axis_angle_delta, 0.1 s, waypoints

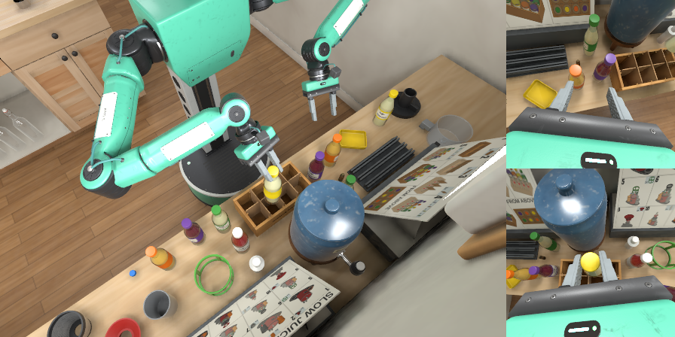R 625 -133 339, 62 8 -78, 14 -99 0, 30. L 529 172 257, 57 -22 -79, -37 -93 0, 60. Camera 910 -379 1055, -41 26 -88, 61 79 -5

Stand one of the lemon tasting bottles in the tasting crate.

right position: 0.0 0.8 -2.0; rotation: 0.05 0.03 -1.00 3.2; gripper: 0.0
left position: 0.0 0.0 0.0; rotation: 0.76 -0.61 -0.24 0.1
